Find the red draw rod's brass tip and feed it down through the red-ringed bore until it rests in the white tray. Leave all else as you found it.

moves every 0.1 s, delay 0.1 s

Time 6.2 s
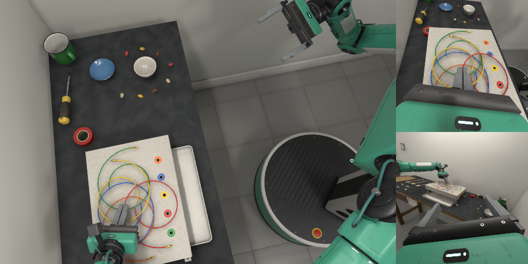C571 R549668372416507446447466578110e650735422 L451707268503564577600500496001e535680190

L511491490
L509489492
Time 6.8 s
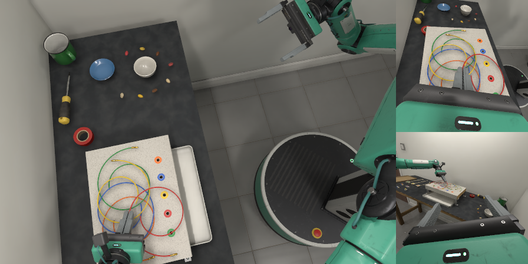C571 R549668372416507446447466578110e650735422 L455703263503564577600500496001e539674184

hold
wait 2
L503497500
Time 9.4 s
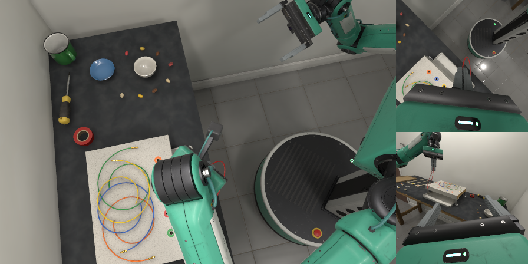C571 R549668373416507446447466578110e650735422 L508670288525593525570500429001e524665197

L500527498498504502500e505503494
R502499500 L499524498
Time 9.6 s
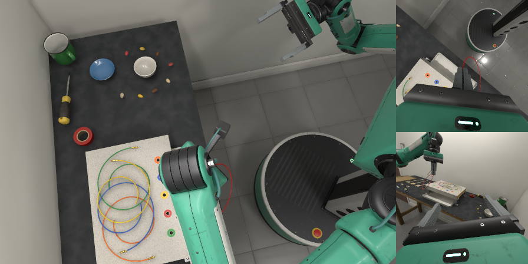C571 R549668372416507446447466578110e649736422 L509676288524595520565500424001e524665197

L500520499
L501516500
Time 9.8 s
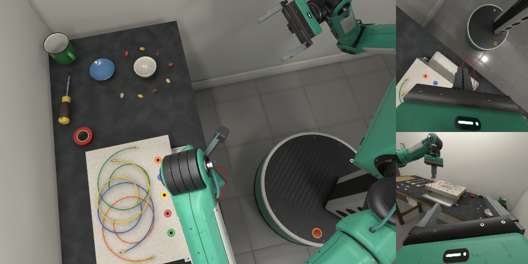C571 R549668372416507446447466577110e650736422 L508682287524595520564500423001e526665196

L501511500
L501506500
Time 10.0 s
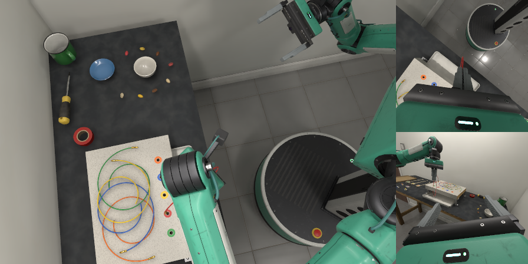C571 R549668372416507446447466578110e650736422 L508686287524595520564500423001e527666194

hold
hold
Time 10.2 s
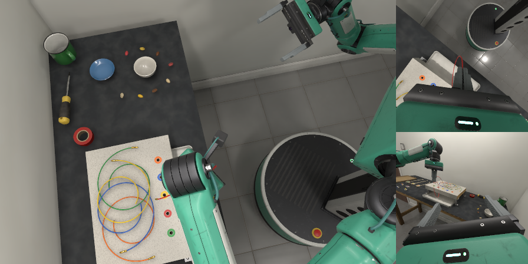C571 R549668372416507446447466578110e650736422 L508688287524595520564500423001e527666194

hold
hold
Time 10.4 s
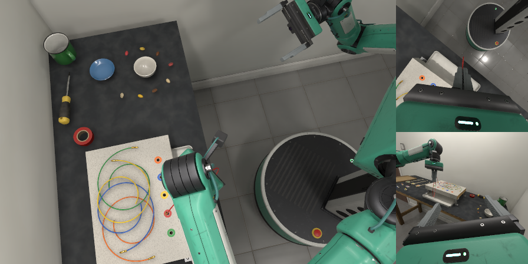C571 R549668372416507446447466578110e650736422 L508688287524595520564500423001e527666194

hold
hold
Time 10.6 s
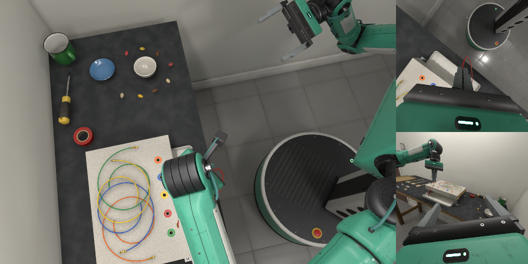C571 R549668372416507446447466578110e650736422 L508688287524595520564500423001e527666194

hold
hold
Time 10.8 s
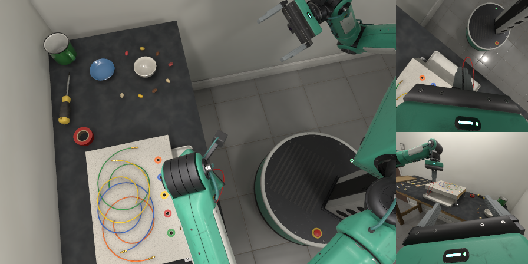C571 R549668372416507446447466578110e650736422 L508688287524595520564500423001e527666194

hold
hold
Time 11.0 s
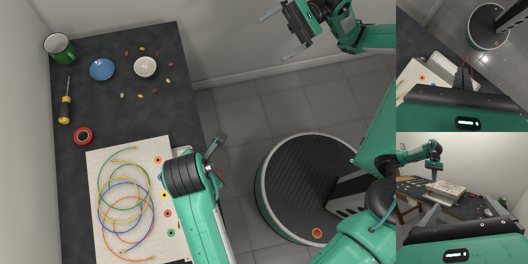C571 R549668372416507446447466578110e650736422 L508688287524595520564500423001e527666194

hold
hold
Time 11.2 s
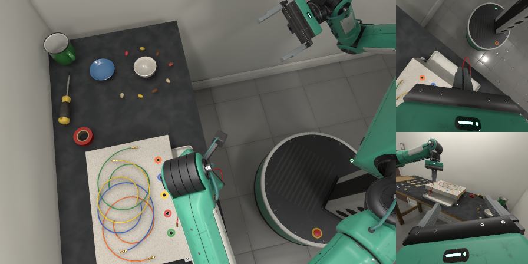C571 R549668372416507446447466578110e650736422 L508688287524595520564500423001e527666194

hold
hold
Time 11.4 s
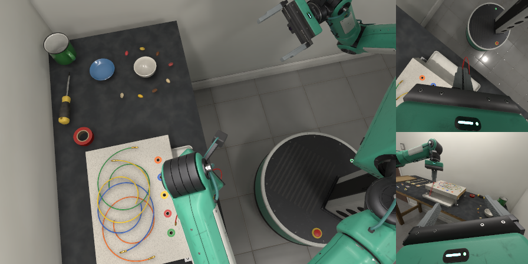C571 R549668372416507446447466578110e650736422 L508688287524595520564500423001e527666194

hold
hold
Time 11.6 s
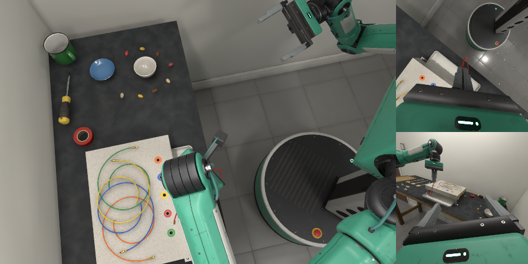C571 R549668372416507446447466578110e650736422 L508688287524595520564500423001e527666194

hold
hold
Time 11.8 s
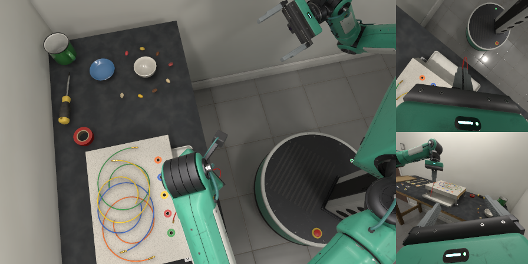C571 R549668372416507446447466578110e650736422 L508688287524595520564500423001e527666194

hold
hold
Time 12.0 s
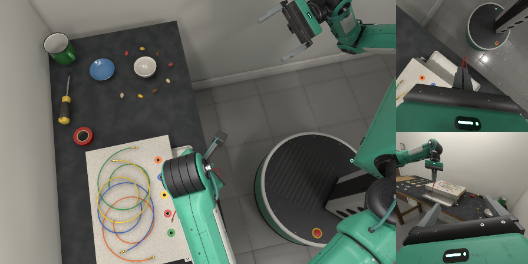C571 R549668372416507446447466578110e650736422 L508688287524595520564500423001e527666194

hold
hold
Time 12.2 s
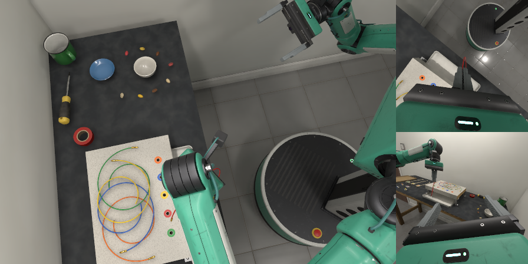C571 R549668372416507446447466578110e650736422 L508688287524595520564500423001e527666194

hold
hold
